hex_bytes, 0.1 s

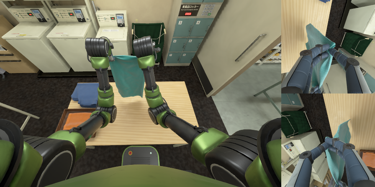R 20 426 543, -1 91 42, -14 42 -90, 0, tips 0 -3 144, 12 1 145, -12 9 146. L -188 424 540, 0 91 42, -13 -42 90, 0, tips 0 11 146, 12 -5 146, -12 -5 146. Base. Head 0 57. Camera 1781, 0 85 53, 100 0 0

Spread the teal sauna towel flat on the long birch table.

7F28057FC800800800FFF80080080080080080080080080080F7FE7FE800800800FFF800800800800800800800800800800805802800800
